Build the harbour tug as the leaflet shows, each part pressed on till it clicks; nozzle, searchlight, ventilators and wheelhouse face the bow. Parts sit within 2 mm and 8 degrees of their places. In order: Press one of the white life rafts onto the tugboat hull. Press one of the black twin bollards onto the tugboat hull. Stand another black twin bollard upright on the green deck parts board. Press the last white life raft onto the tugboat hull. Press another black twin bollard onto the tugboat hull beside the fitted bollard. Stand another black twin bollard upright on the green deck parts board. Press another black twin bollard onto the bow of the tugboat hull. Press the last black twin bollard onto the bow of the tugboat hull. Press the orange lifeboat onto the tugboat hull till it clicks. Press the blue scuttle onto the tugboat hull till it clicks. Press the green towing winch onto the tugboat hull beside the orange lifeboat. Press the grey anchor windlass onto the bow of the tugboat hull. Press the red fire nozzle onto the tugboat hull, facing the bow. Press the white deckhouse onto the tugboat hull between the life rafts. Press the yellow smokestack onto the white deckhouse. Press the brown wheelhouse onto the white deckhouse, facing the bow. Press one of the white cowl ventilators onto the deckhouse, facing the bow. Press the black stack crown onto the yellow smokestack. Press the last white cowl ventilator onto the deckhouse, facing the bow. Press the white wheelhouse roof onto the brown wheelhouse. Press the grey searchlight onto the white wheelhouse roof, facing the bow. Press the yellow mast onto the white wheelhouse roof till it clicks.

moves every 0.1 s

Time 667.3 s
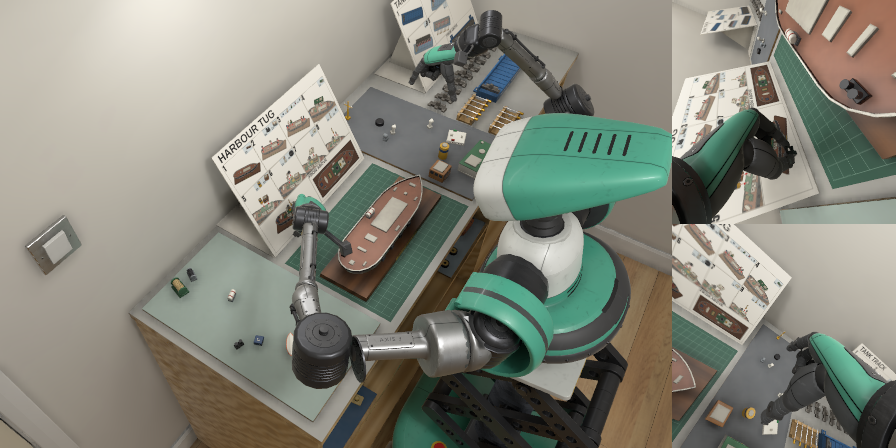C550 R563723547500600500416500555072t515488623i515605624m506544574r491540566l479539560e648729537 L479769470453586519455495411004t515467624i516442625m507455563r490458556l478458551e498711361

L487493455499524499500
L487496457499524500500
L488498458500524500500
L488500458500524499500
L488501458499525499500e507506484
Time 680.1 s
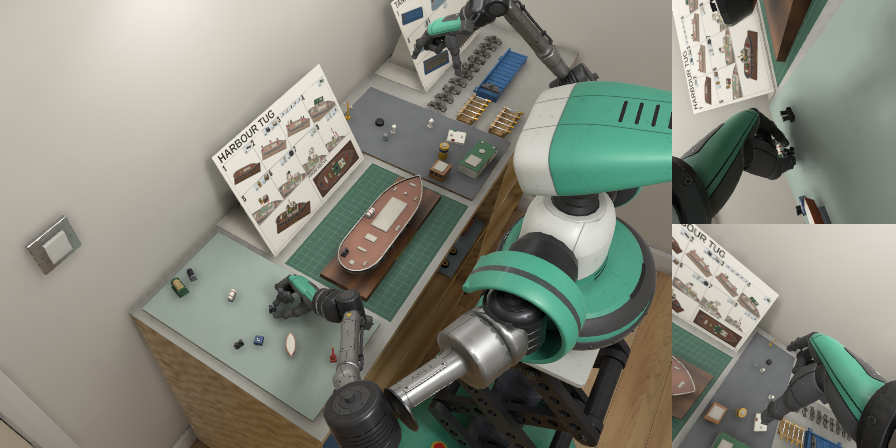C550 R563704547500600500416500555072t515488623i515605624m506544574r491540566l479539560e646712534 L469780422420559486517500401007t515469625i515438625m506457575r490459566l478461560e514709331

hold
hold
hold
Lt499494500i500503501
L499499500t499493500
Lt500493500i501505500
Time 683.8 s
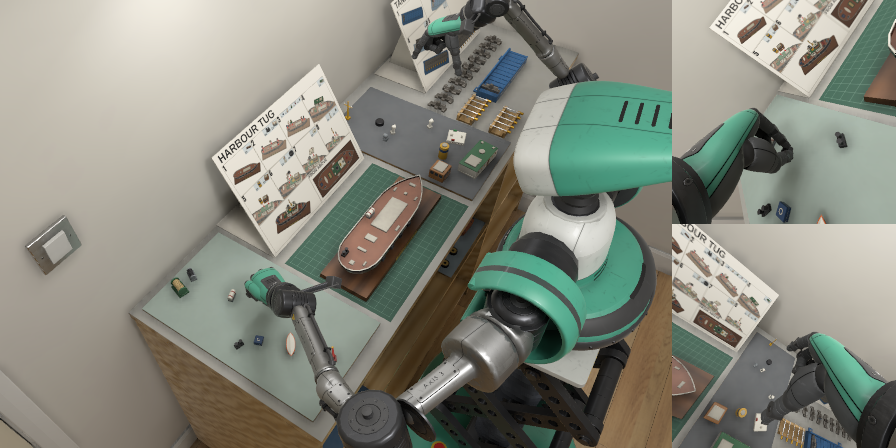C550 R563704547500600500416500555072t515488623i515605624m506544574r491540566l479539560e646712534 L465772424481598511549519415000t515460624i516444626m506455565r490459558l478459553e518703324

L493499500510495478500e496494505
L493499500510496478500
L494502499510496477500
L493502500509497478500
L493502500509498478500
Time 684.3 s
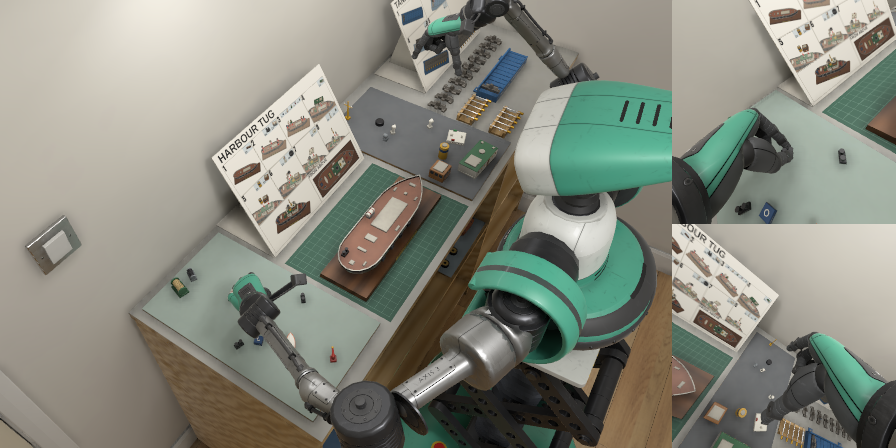C550 R563704547500600501416500555072t515488623i515605624m506544574r491540566l479539560e646712534 L463773424518595527561511422000t515460624i516444626m506455565r490459558l478459553e515703328

L494502501509499478500
L494503500509499478500
L494505501508499481500
L495506501506499485500
L497510501504500491500
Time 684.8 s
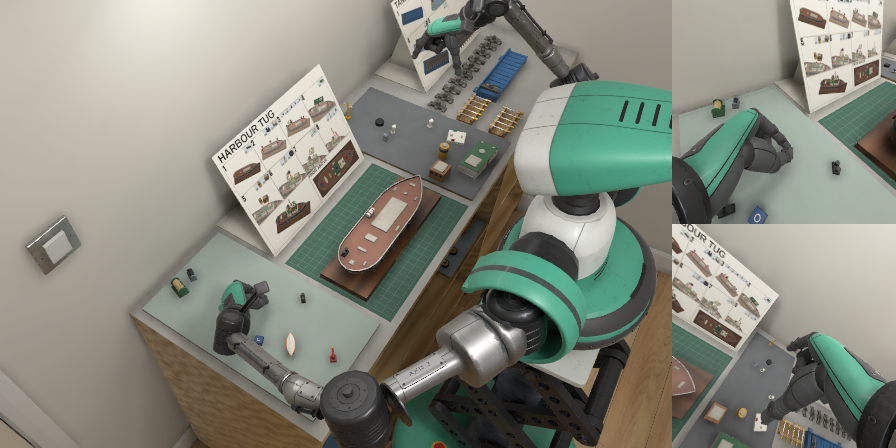C550 R563704547500600501416500555072t515488623i515605624m506544574r491540566l479539560e646712534 L461774425547578541564501423000t515460624i516444626m506455565r490459558l478459553e512709335

L499512500
L500509500
hold
Lt503493498r500499500
L500500500
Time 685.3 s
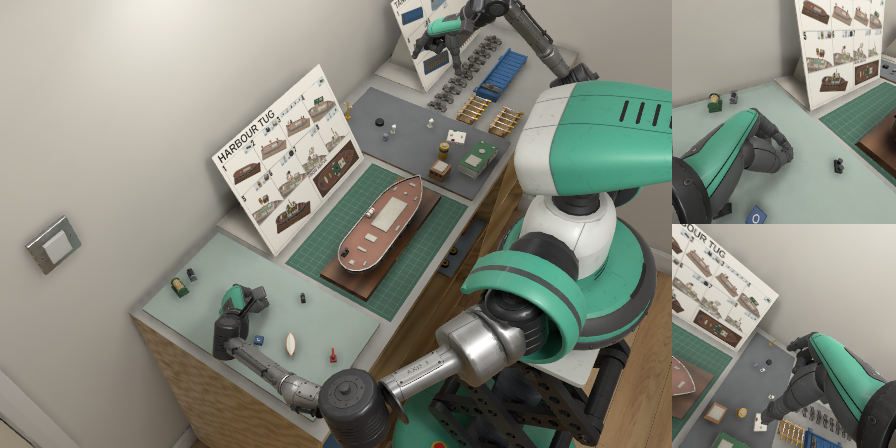C550 R563704547500600501416500555072t515488623i515605624m506544574r491540566l479539560e646712534 L460777425550576542564500423000t515460624i516444626m506455565r490459558l478459553e511711336

hold
hold
hold
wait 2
L501502500501500502500e502505497
L501504499502500503500t501493498e504507495
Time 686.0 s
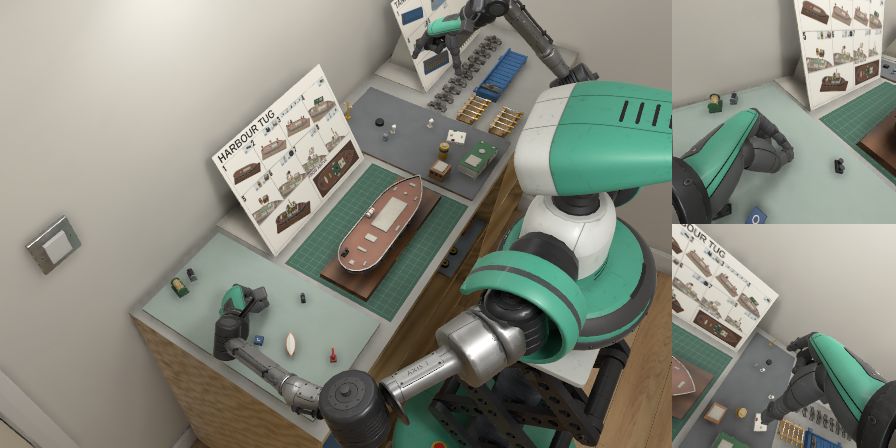C550 R563704547500600500416500555072t515488623i515605624m506544574r491540566l479539560e646712534 L460778425548577542564502423000t516460624i516444626m506455565r490458558l478459553e511712336

L501504499502500503500e504507495
L500502499502499503500e503505496
L501502500
L500502500501500501500
hold
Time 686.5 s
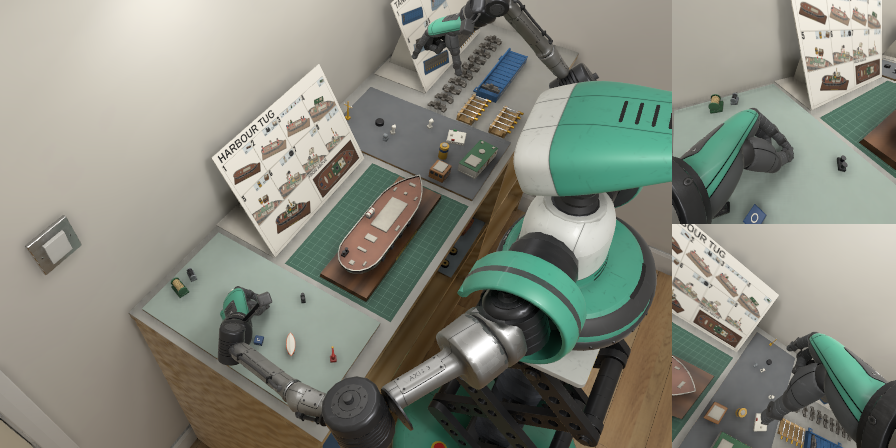C550 R563704547500600500416500555072t515488623i515605624m506544574r491540566l479539560e646712534 L460780425545577544564506424000t516460625i516444626m506455565r490458558l478459553e513714335

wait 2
Lt500496499i500505499
Lt500499500i500501500
Lt500501500i500499500
Lt500502500i500499500
Lt500502500i500498500
Lt500503500i500497500
L501500500t500509500i499492499m500500502r500500502l500500502
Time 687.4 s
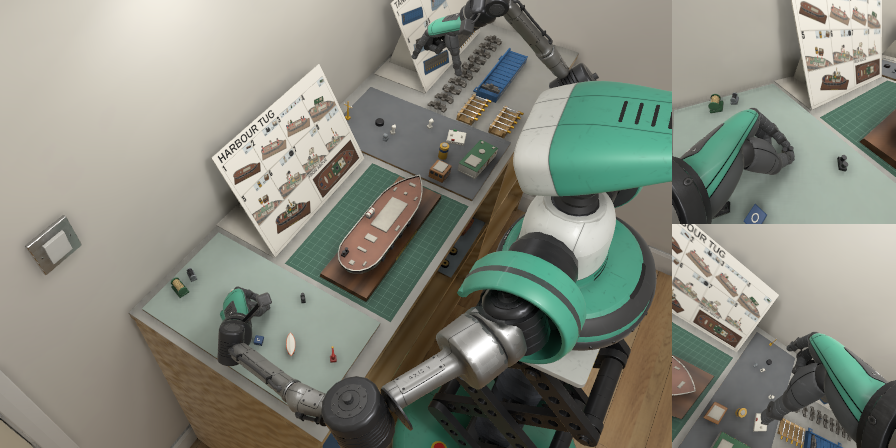C550 R563704547500600500416500555072t515488623i515605624m506544574r491540566l479539560e646712534 L460780425546577544564506424000t516462625i516442626m506455565r490458558l478459553e513715335

Lm500501505l501502503
Lt499507500m500500504l500501502
Li499499500m500499504r500500502l500500502
Lm500500502l500500502
Lm500500502r500500502
Lm500500502r500500502l500500502
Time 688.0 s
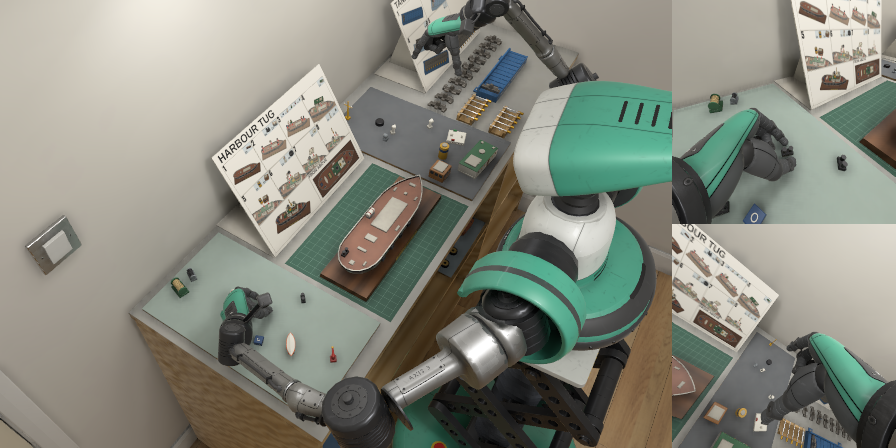C550 R563704547500600500416500555072t515488623i515605624m506544574r491540566l479539560e646712534 L460780425546577544564506424011t515471625i515435625m506456571r490458563l478460557e513715335

Lm500500502r500500502
Lm500500502r500500502l500500502
hold
Lm500501501r500501501
Lm500501501r500501501l501501501
L499499499
L498497498r500501501
L497495497
L496492496
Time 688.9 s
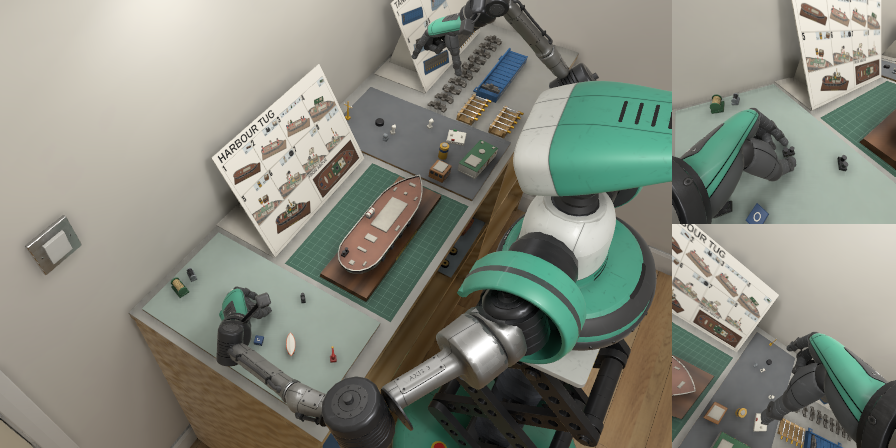C550 R563704547500600500416500555072t515488623i515605624m506544574r491540566l479539560e646712534 L460779424546577544564506424010t515471625i515436625m506457574r490460566l479461560e513714334

L494490495
L493488493
L494487494499500500500
L498487498497500503500
L503489503493500507500
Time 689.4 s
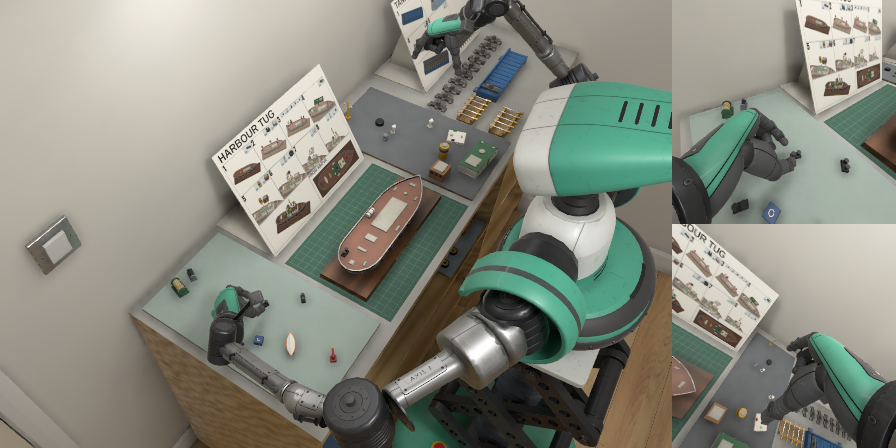C550 R563704547500600500416500555072t515488623i515605624m506544574r491540566l479539560e646712534 L457773422544578543564506424010t515471625i515436625m506457574r490460566l479461560e513712333

L506492505488500512500
L507493506484500516500
L507494506482500518500
L507496507482500519500
L507497507482500519500
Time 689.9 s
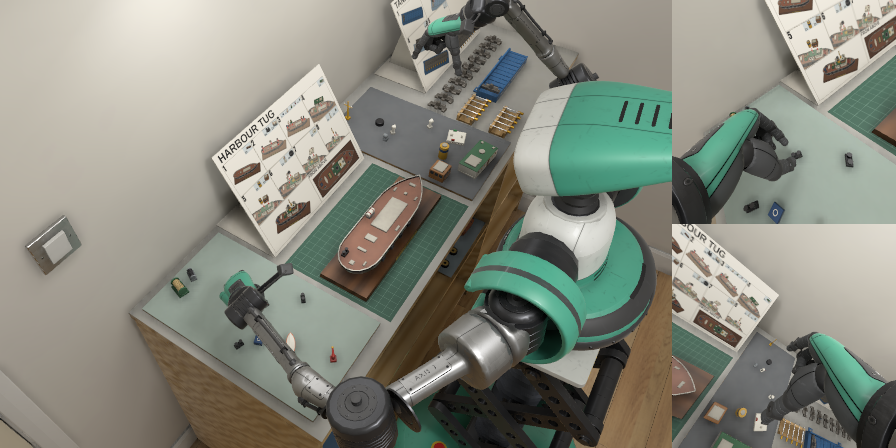C550 R563704547500600501416500555072t515488623i515605624m506544574r491540566l479539560e646712534 L459771424521596519564502423010t515471625i515436625m506457574r490460566l479461560e513704330

L507498507483499518500e495488507
L506499506487499514500
L505500505492500509500
hold
L500500501
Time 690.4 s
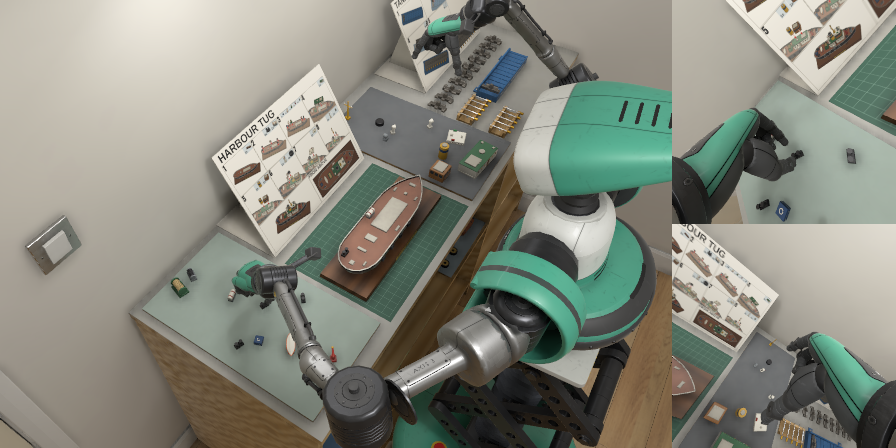C550 R563704547500600500416500555072t515488623i515605624m506544574r491540566l479539560e646712534 L461771426501600500564500423010t515471625i515436625m506457574r490460566l479461560e512701333

hold
hold
hold
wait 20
L497494501500501500500i500499500
L492489502499505500500t500506500i500493500
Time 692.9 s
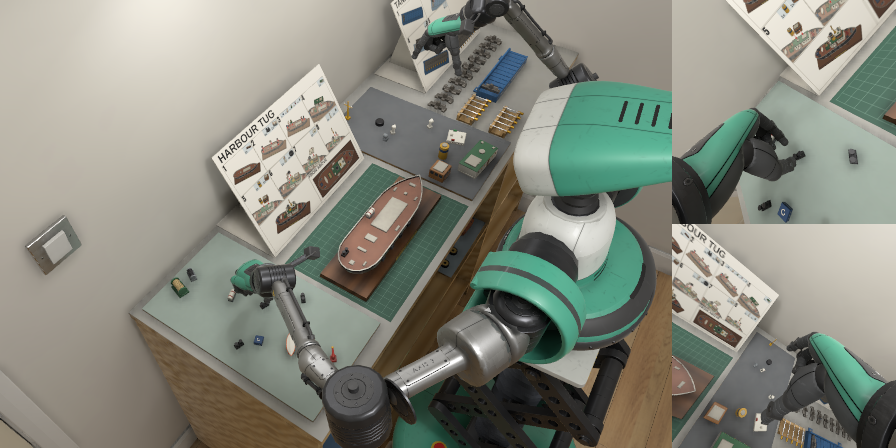C550 R563704547500600500416500555072t515488623i515605624m506544574r491540566l479539560e646712534 L460769426501600500563500422011t515472625i515435625m506457574r490460566l479461560e512701333

L486488504499514500500t500510500i500490500
L481493505500523500500
L479497506500528500500
L480499506500529500500
L481501506501530500500
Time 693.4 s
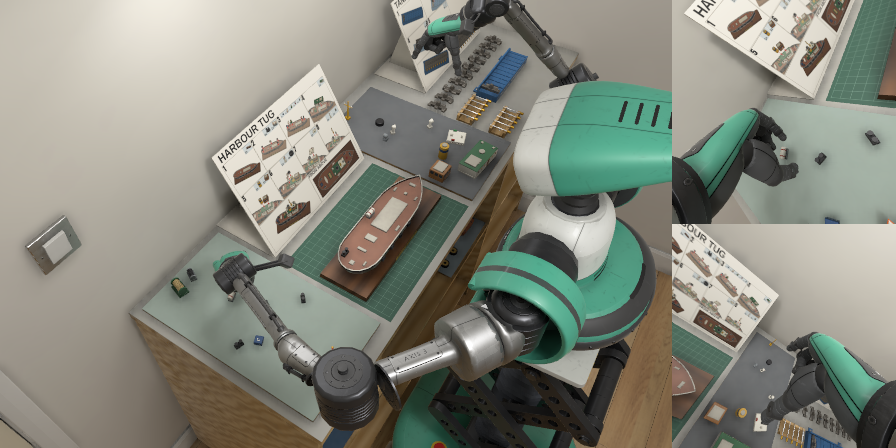C550 R563704547500600501416500555072t515488623i515605624m506544574r491540566l479539560e646712534 L451767429501600499526499403025t515481625i515426625m506457574r490460566l479461560e508702341

L481503505501530500500
L482507505500530500500
L483510505500528501500
L486513504500523501500
L490514502500516500500
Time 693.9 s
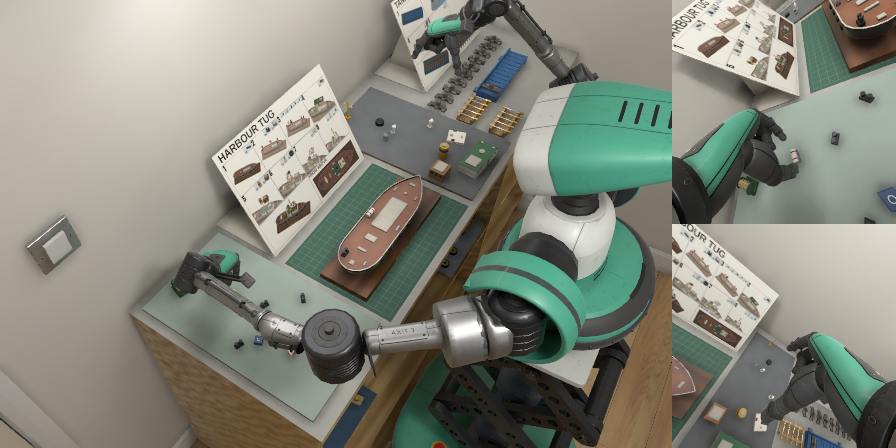C550 R563704547500600501416500555072t515488623i515605624m506544574r491540566l479539560e646712534 L443771431501600499479500402025t515481625i515426625m506457574r490460566l479461560e503709362

L495510501500509500500
hold
hold
hold
hold
hold
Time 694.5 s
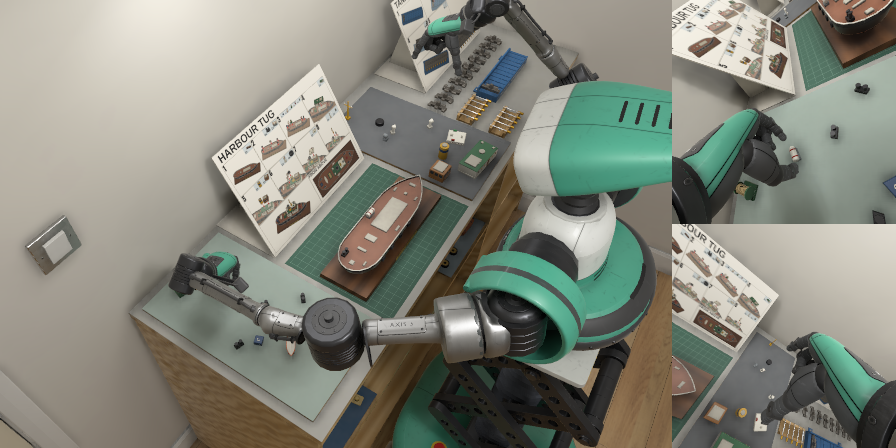C550 R563704547500600501416500555072t515488623i515605624m506544574r491540566l479539560e646712534 L442773432501600499474500403025t515481625i515426625m506457574r490460566l479461560e503711368

R500502500 L500499500
R500506500e497508501 L500498499e498499495
R500510500e495513501 Le496502492
R499515500e495518502 L500499500e495507490
R499516501500500499500e496518503 Le495509489
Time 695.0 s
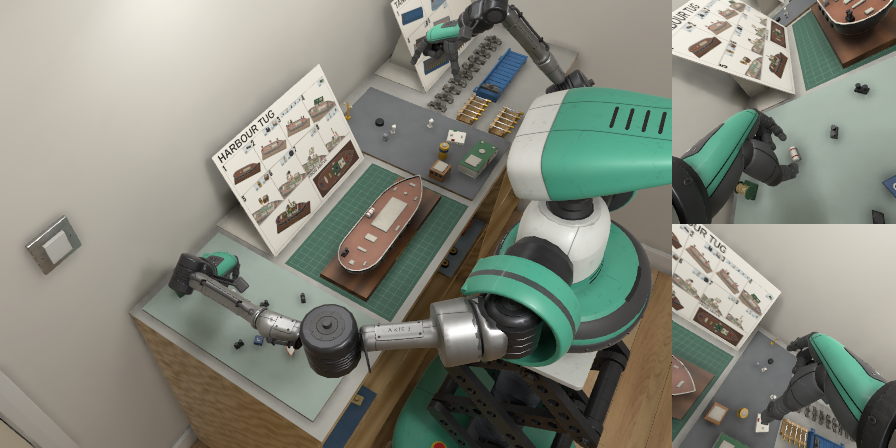C550 R563709547500600500416500555072t515488623i515605624m506544574r491540566l479539560e645717535 L442773432501600499474500403025t515481625i515426625m506457574r490460566l479461560e502712366

R500519501e496521503 Le495511489
R501519500e497523503 Le495512488
R501520499e498523503 Le495513489
R500520500e498523504 Le495514491
R500518500e497521503 Le495513492
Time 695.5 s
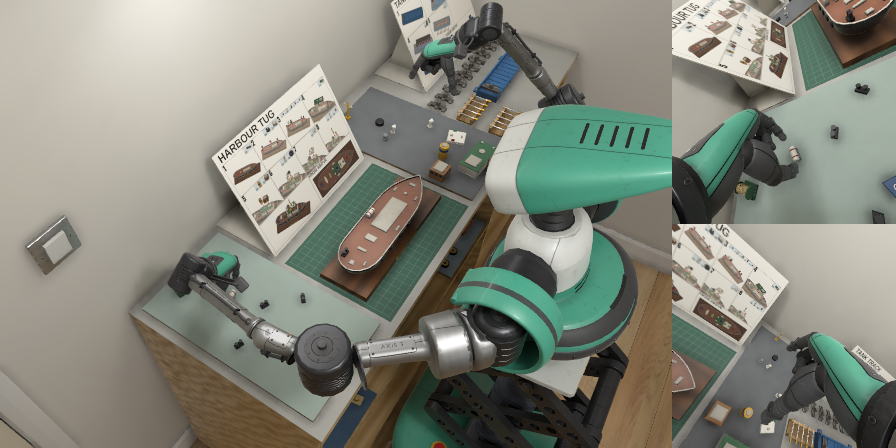C550 R563719547501600500416501555072t515488623i515605624m506544574r491540566l479539560e644728536 L442773432501600499474500403025t515481625i515426625m506457574r490460566l479461560e499719360

R500514500e498518503 L500499500e496512494
R501511499e499515502 L500500500e497510496
R502507499500500501500e500511502 Le497508497
R502504499
hold
